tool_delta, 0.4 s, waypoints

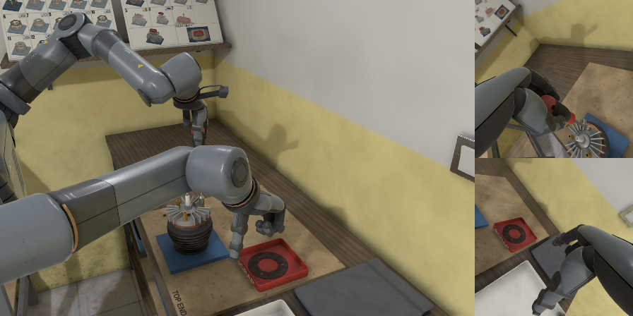R 29 455 597, -1 100 1, 68 0 73, 71, tips 17 -13 122, 29 105 124, 6 43 74, -13 40 66. L -104 386 930, -1 100 1, -1 1 -100, 26, tips 17 -27 123, 26 -70 124, 6 -69 124, -13 -40 64. Base. Camera 738, -1 43 90, 100 2 0

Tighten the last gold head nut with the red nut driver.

R502501499500500500500t500500500i500500500m500500500r500500500 L499498500499500601484t501487497i499507499m500507497r500500496
